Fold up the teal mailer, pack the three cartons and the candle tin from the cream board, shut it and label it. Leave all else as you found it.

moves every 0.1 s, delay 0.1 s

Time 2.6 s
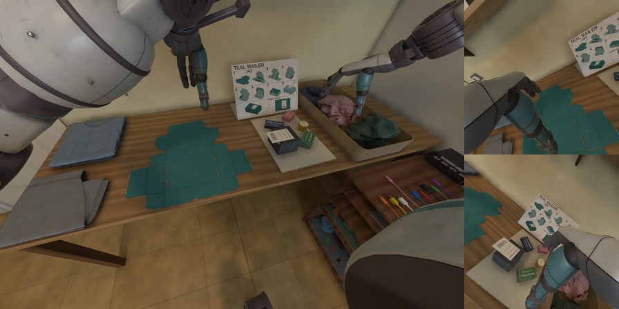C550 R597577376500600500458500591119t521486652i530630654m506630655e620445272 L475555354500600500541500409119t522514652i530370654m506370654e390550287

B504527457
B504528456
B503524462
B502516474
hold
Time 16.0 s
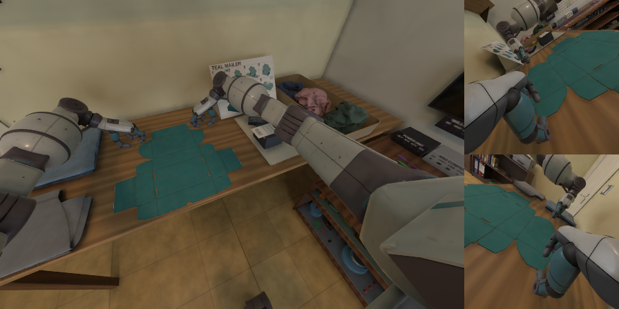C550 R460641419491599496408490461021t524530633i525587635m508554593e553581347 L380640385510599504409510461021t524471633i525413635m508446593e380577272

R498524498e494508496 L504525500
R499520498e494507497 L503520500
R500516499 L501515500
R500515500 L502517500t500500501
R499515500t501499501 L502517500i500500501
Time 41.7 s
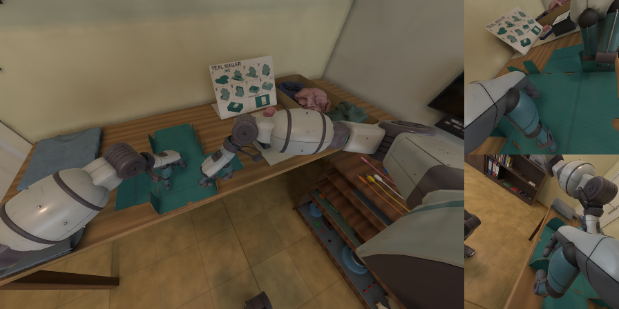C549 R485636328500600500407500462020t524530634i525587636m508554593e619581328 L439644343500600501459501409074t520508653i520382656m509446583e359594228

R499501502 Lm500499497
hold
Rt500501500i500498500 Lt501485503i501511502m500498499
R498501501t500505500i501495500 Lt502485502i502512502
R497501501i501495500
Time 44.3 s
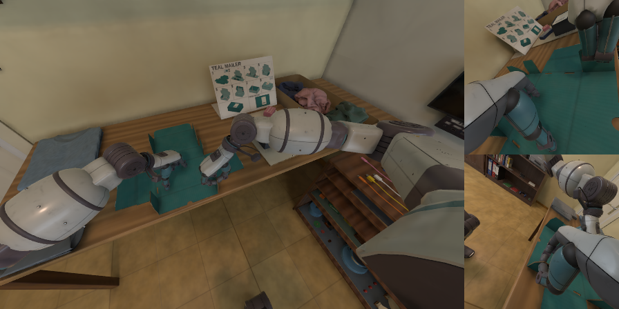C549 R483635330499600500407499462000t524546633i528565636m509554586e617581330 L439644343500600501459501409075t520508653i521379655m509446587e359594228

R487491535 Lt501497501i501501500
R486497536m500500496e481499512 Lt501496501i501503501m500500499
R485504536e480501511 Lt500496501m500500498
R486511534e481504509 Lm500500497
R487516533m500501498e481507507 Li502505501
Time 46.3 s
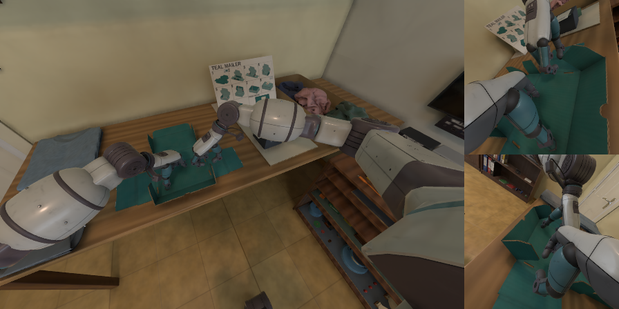C549 R473639354500600500407500462019t524529635i526584635m509554590e603584336 L439644343500600501460501409075t521507654i520380655m509444580e359594228

Rt500502499 Lt500487502i502512502m500500499
R499501502 Lt500489502i502511502
Rt500501500 Lt501491501i502509502
R499500502 Lt501493501i502508502m500500499
Lt500494501i501506502
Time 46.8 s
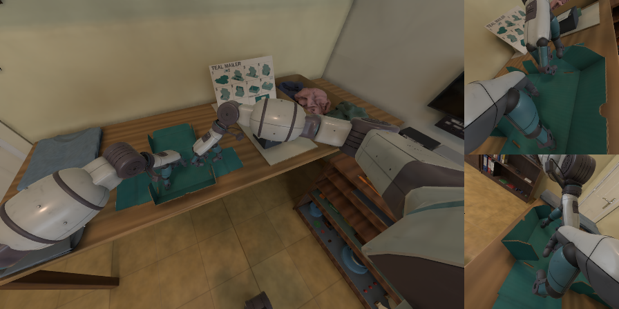C549 R473639354500600500407500462020t524530633i525587635m509554593e603584336 L439644343500600500460501409075t521507653i520377654m509444579e359594228

R499500502 Lt500496501i501504501m500500501
Lt500497501i501503501m500501503
R500498502 Li502502501m500501505
R502495503 Lt501495501i502502501
R498494514 Lt501493501i502505501m500500501
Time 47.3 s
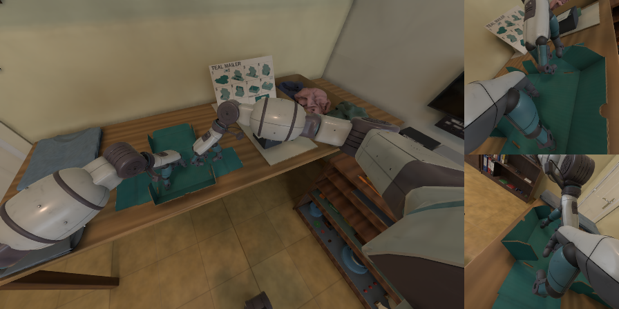C549 R473637354500600500407500462020t524530633i525587635m509554593e603584336 L439644343500600500460500409075t521507653i520379655m509445583e359594228

R492497527 Lt501492502i502507502m500499498
R486500538 Li502507502m500500497
R483502543e472499512 Lt501495501i502506501m500500497
R482502545e469497513 Lt501494501i502506502
R482502546e468497512 Lt500489502i501510502
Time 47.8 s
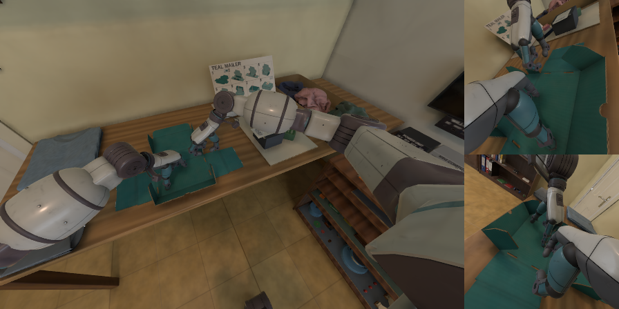C549 R468636369500600499407499462020t524530633i525587635m509554593e596584339 L439644343500600500460500409074t521507654i520379655m509445580e359594228

R482502546e466499511 Lm500499499
R482503545e465498510 Lt500489502i501509502
R487502532 Lt501491501i502508502
hold
R499502503 Lm500500499
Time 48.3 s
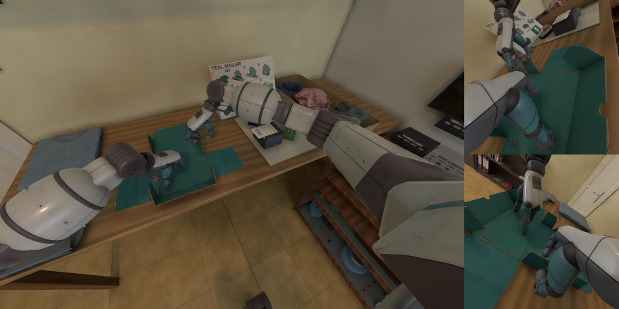C549 R461636388500600499407500462020t524530633i525587635m509554593e579583345 L439644343500600500459500409075t521507653i520378655m509444579e360594228

Lt500493501i501506501
Lt500495501i501504501m500500501
Lt501496501i502503501m500501503
Lt501497501i502502501m500501504
R499503502 Lt501498501m500501505
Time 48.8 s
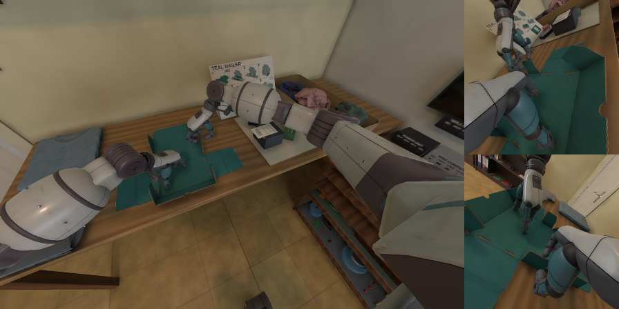C549 R461636388500600500407500462020t524530633i525587635m509554593e579583345 L439644343500600500459500409075t521507653i520378655m509445581e359594228

Li501501500m500501505
Lt500499500m500500505
Lt500497501i501502501
Lt500498500
Li501501501
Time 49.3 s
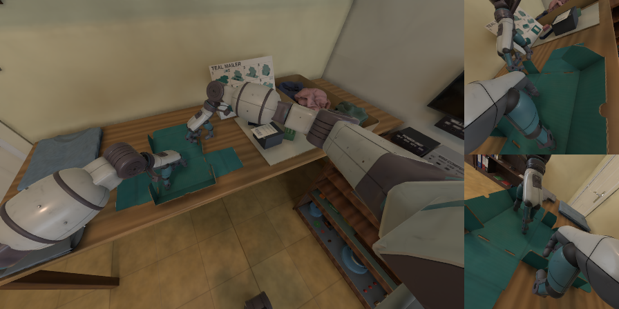C549 R461637388500600500407500462020t524530633i525587635m509554593e579583345 L439644343500600500459500409074t521506654i520378655m509445588e359594228

R498502501t500503500i500497500 Lt501497501i502503501
R497502501t500505500i501495500 Lt501495501i502505501m500500498
R497502500i501495500 Li502503501m500500497
R498502501i501495500 Lt500493501i501505501m500500497
Ri500495500 Lt500491501i501506501m500500496
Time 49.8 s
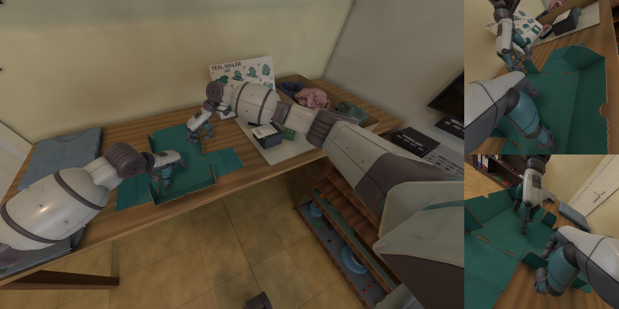C549 R460637388500600500407500462013t524534633i526581635m509554593e578583345 L439644343500600500459500409075t521507653i520380655m509445585e359594228

Rt500501500i500495500 Lt500492501i501505501m500500496
Rt500502500i500495500 Lt501493502i502503501
Rt500503500i501495500 Lt501494502i502501501
Rt500504500i501495500 Lt501496501i502500500m500500501
Rt500504500i501495500 Lt500495501i501502501m500500502
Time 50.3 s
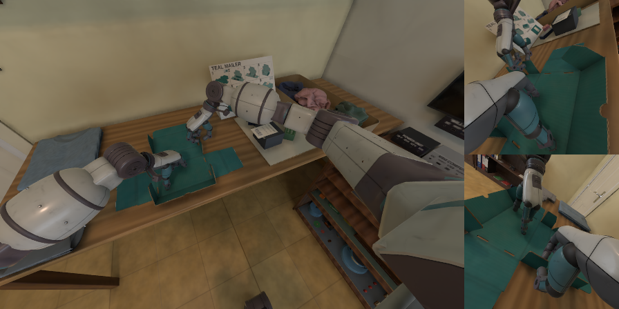C549 R460637388500600500407500462007t524537634i527574635m509554593e578583345 L439644343500600501459501409075t521507653i520379655m509445581e359594228

Rt500504500i500495500 Lt500492501i501507501m500500501
Rt500504500i500495500 Lt500494501i501506501m500500499
Rt500504500i501495500 Lt500495501i501504501
Rt500505500 Lt501497501i502503501m500500501
Rt500505500i500498500 Li502502501m500500502
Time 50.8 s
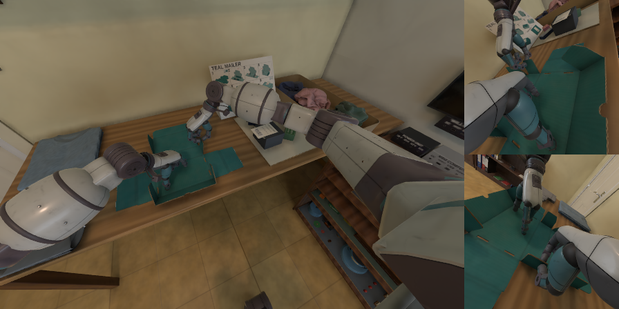C549 R460637388500600500407500462000t524544634i528566636m509554593e578583345 L439644343500600500459501409075t521507653i520377654m509445582e359594228

Rt500501499i500499499 Lt501498501m500500504
Rt501506496i501493496m500500498 Lt500499500i501501501m500500504
Rt501511493i502488492m500499496 Lm500500504
Rt502514492i503485491 Lt500497500i501503501
Rm500500496 Lt500496501i501504501m500500499
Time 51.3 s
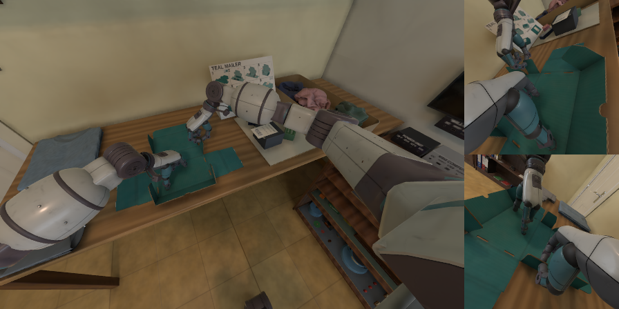C549 R460637388500600500407500462000t525546633i529566635m509554589e578583345 L439644343500600500459500409075t521507653i520378655m509445587e359594228

R501499497502500501500m500500496 Li501503501
R505493488508500503500t502514493i503485491m500500496 Lt500497501i501502501
R510488478513500504500m500500496 Lm500500501
R513490470515500505500m500500496 Lt500495501i501504501
R514495467516500506500 Lt500491501i500507501m500500498
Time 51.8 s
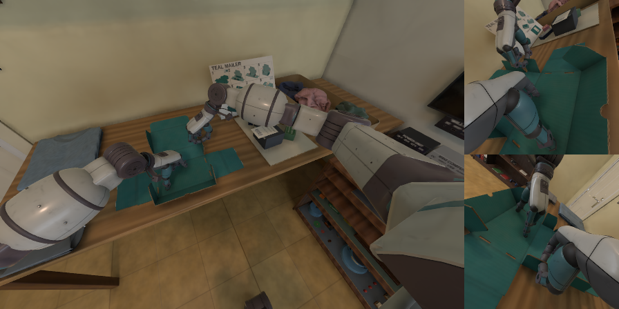C549 R462633381494599515407500462000t525547633i528565636m509554583e590583342 L440644343501600501459501409075t520508653i522379655m509445587e359594228

R513503467516500506500m500500497e545500483 Lt501490502m500500496
R513511467515500506500e541502482 Lt501490502
R512519468515500506500m500501498e537506480 Lt501491502i500504501m500500496
R511523472514500505500 Lm500500497
R508524480510500504500 Lm500499497
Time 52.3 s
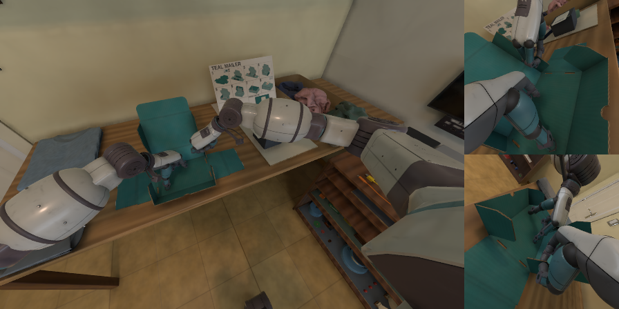C549 R467634368484591539407500463000t524547632i528565636m509554580e606583335 L440644343501600501459501409075t520508653i522380656m509445582e359594228

R504520489506499503500t502512494m500501499 L497509497501499501500
R502514497 L498488490507499503500e492495485
R500509501501500500500 L499466485513499505500t501493501e487489478
L501448482516500506500t501505499i500492498m500501507
L501447482514499504500m500504511
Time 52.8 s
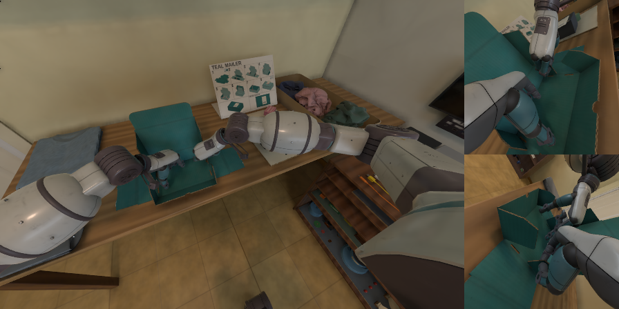C550 R469638363481586547407500462000t525546632i528565635m509556579e614586329 L440632338494599515459511410065t521501654i522385657m509445581e356591220

L498459482508497499500i499492498m500502510
R500505501 L493472484503496492500m500499507
L489483484498495486500
L488489483495494483500
L488493483493494481500
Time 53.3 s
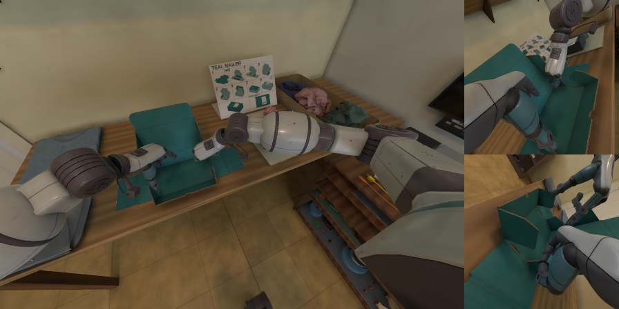C550 R469638363480586547407499462000t525546632i528565635m509556579e613586329 L437618330504598520467521408075t522507653i521377655m509445592e351587211

L488493484493494481500
L487493484493494481500e491484469
L487494484493494481500
L487494486493494481500
L489496488493494481500
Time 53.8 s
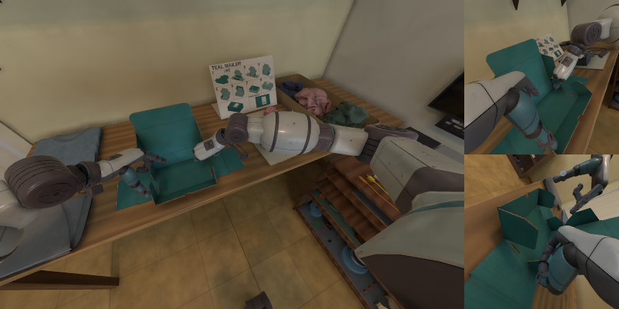C550 R469638363480586547407499462000t525546632i528565635m509556579e613586329 L433614321534593511483518403075t522507653i521377655m509445593e347580195

L490499491492494482500
L490502494491494482500
Rt501512495i503485490 L491504497491495482500
L492506499490495483500
L492506500490495483500
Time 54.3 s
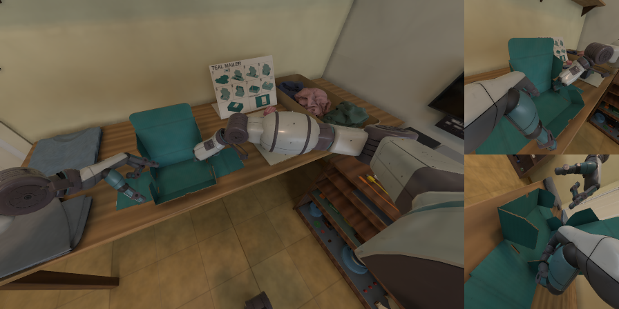C550 R469638363480586547407499462000t525546632i528565635m509556579e613586329 L429614317560580504497507400075t522507653i521377655m509445593e346577186

L493507501490494483500
L493507501490494483500
L493507501490495483500
L492507500490495483500
L493507500490495483500
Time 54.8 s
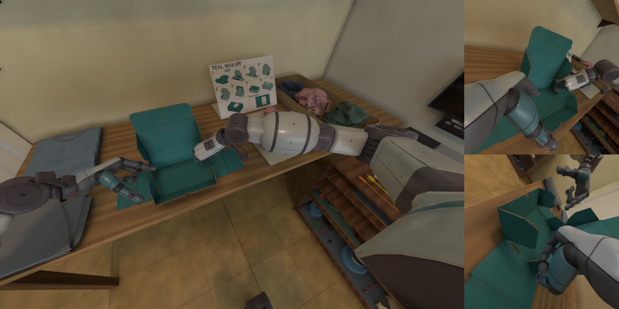C550 R469638363480586547407499462000t525546632i529565635m509556579e613586329 L426616317583556498506487401075t522507653i521377655m509445593e347580183

L493507500489495483500e502506497
L494508500489495483500
L493508500490494483500
L494508501490494484500
L494509505490495485500
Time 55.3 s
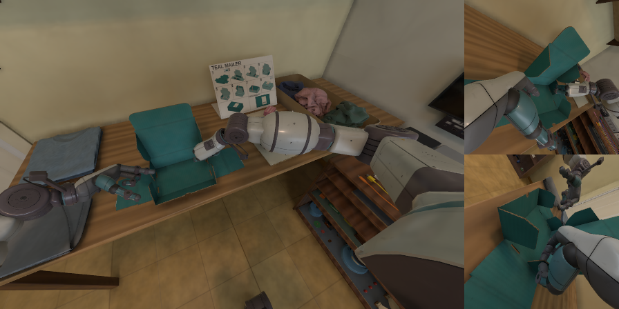C550 R469638363480586547407499462000t525546632i529565635m509556579e613586329 L423617317595532498508469405075t522507653i521377655m509445593e349583181

L495508513491497488500
L496510523492498492500
L497510528494499496500
L498511524495500498500
L498512517497500499500
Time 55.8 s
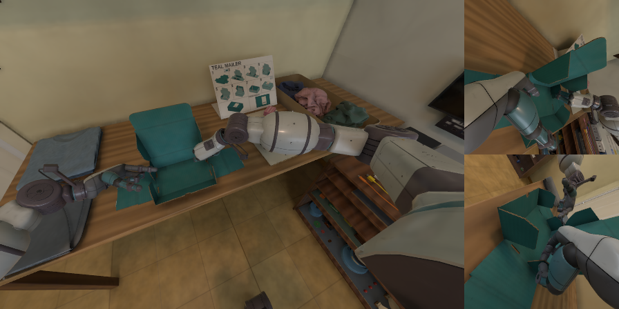C550 R469638363481586547407500462000t525546632i529565635m509556579e613586329 L421621325599516499506455411075t522507653i521377655m509445593e351590188

L499516509e503505510
L501518505
Ri503485489 L500520503i499497499
L501520503
L500518502i496492497
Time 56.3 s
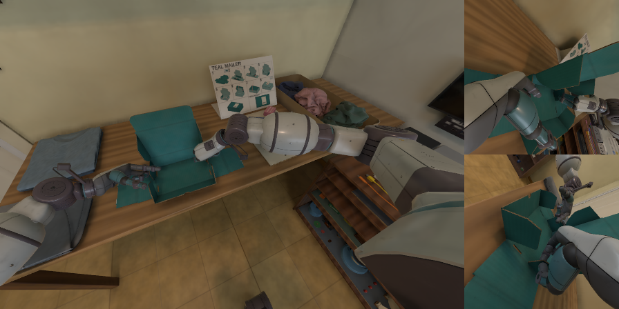C549 R469639363481586547407500462000t524546632i528565635m509556579e613586329 L421627330599516499506456411071t522507653i525385657m509446592e353594194

L500515501496500499500i496487496m499500501
Li495484495
Li494481494m499500502
Rt501510496i503487491 Li492479493
R500500501t500504498i501494496 L500514501i491477491
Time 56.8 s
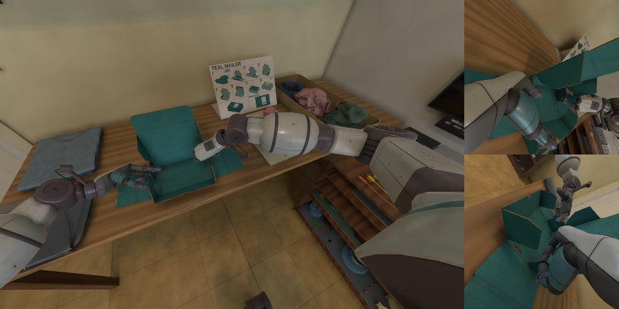C549 R469639363481586547407500462000t524546633i528565635m509556579e613586330 L421628330598519500508458410070t522507653i528387658m508446593e353595194

R500499502t500499500i500501500 L500518501i490476490
R500499502 L500519501i489475489m500499500
R500499503t500499500i500501500 Li488475489
R500500503t500499500 Li487474488
R500498503t500498500i499502500 Li496498499
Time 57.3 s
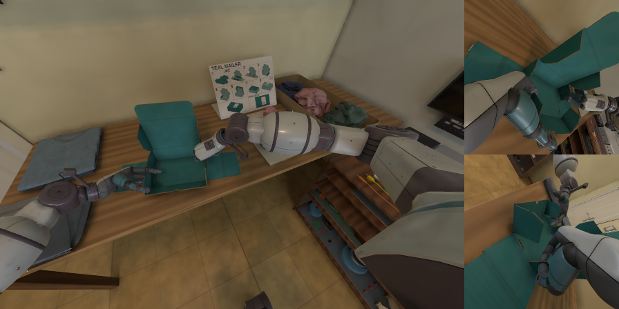C549 R469638363481586547407500462000t524545633i528566636m509556579e613586329 L422633329598518499508456411081t522507653i518366649m508445593e354596193

R504488494t500493500i499507500m500499503 L500498500i503511506
R506480487t500488501i498514499m500499507 Li504513507
R504485490t500488501i498514499m500500507
Rt500489501i498512500m500500508 Li502505502
Rt500493501i499508500m500500507
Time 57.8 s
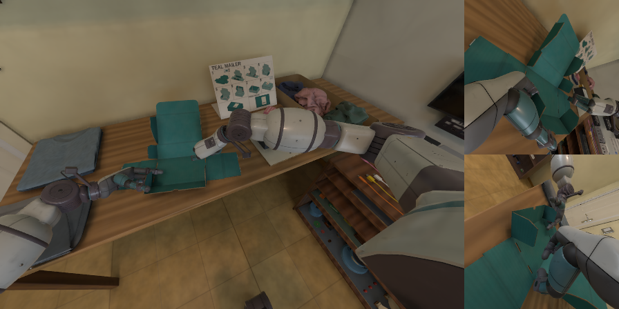C549 R471633360481586547407500462015t524532634i526581635m509555586e615584329 L422632330599516498506453412076t522507653i521375654m508445594e354597194

R500500501t500497499m500500506
R501497498t500500499 L500500500
R502493495t500502499 L499500500
R496486487501500500500 L499501501
R486476478503500501500 L499501501
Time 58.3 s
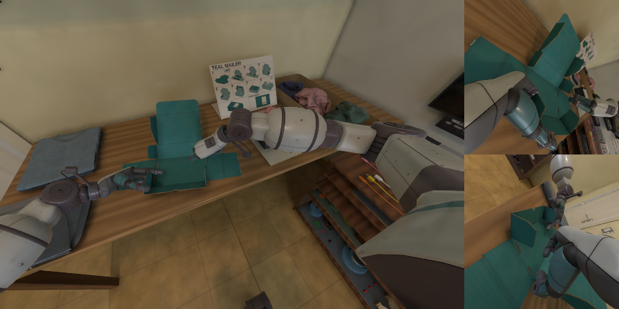C550 R471631359481586547407500462022t524529633i525587635m509555592e616583329 L421633330599516498506453412076t522508653i521377655m508445593e355597194

R473468473505500502500
R466465477507500503500
R460465486509500503500
R457466496510500504500
R455467506511500504500
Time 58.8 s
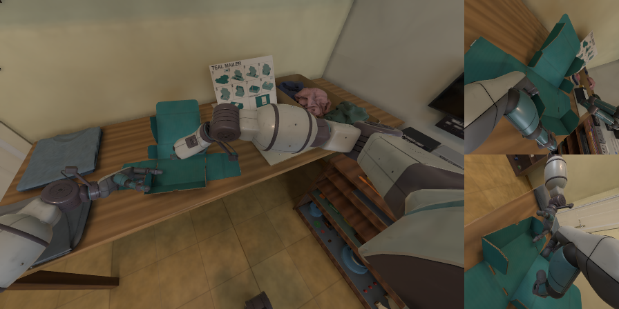C550 R456615350478580556407500463021t524529633i525587635m509555593e606586333 L421633330599516498506453412076t522508653i521377655m508445593e355597194

R457470515510500504500
R462474526509500503500e465495515
R468480538508500503500
R472489548504500502500
R475501552497499500500
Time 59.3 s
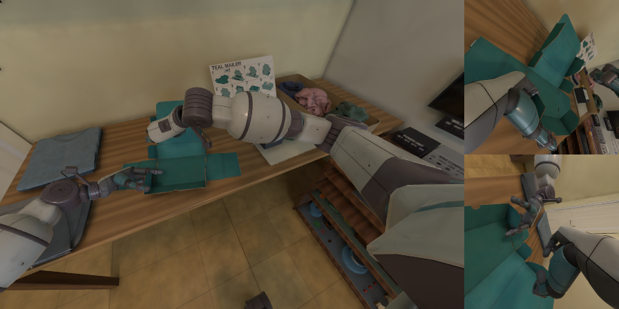C550 R437601362473569567407501463021t524529633i525587635m509555593e586586341 L421633330599516498506453412076t522508653i521377655m508445593e355597194

R478511552491500497500
R481520549486500495500
R483528542483500494500
R486533538482500493500
R488538531482500493500
